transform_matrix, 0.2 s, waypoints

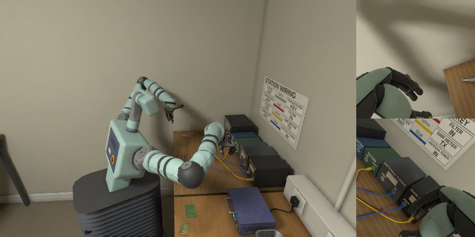R 519 -321 213, 4 17 -98, 97 -23 0, 28, tips 13 18 104, 20 59 106, 6 59 105. L 441 182 222, 18 0 -98, 0 -100 0, 28, tips 13 -19 105, 20 -59 105, 5 -60 105. Base. Camera -87 -971 822, 41 81 -42, 88 -47 -4
right matrix: 0.225 0.974 0.037 0.519 0.958 -0.228 0.173 -0.321 0.177 -0.003 -0.984 0.213; gripper: 0.028; thumb: 0.013 0.018 0.104; index: 0.020 0.059 0.106; middle: 0.006 0.059 0.105
left matrix: 0.985 0.000 0.175 0.441 -0.001 -1.000 0.001 0.182 0.175 -0.001 -0.985 0.222; gripper: 0.028; thumb: 0.013 -0.019 0.105; index: 0.020 -0.059 0.105; middle: 0.005 -0.060 0.105
base: 0.000 0.000 0.000

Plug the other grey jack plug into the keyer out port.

right matrix: 0.225 0.974 0.038 0.519 0.958 -0.228 0.174 -0.321 0.178 -0.003 -0.984 0.213; thumb: 0.013 0.019 0.104; middle: 0.005 0.059 0.105
left matrix: 0.985 0.000 0.175 0.441 -0.001 -1.000 0.002 0.182 0.175 -0.002 -0.985 0.222
base: -0.008 0.005 0.103
